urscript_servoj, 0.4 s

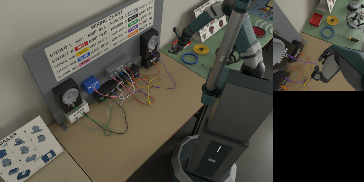R joints -62 34 113 16 103, 290 487 251, -34 61 -72, 69 -37 -63, 10, tips 17 29 106, 17 65 108, 7 43 74. Torso joints 803. Base. Camera -948 240 1326, 59 24 -77, 38 -93 0
servoj([-1.0754, 0.5983, 1.9677, 0.2711, 1.8031])
rq_move(227)
set_thumb([0.017, 0.029, 0.106])
set_index([0.017, 0.065, 0.108])
set_middle([0.007, 0.043, 0.074])
set_torso([0.803])
set_base([0.000, 0.000, 0.0000])

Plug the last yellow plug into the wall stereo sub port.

servoj([-1.0993, 0.6152, 1.9872, 0.2046, 1.6306])
set_thumb([0.017, 0.028, 0.107])
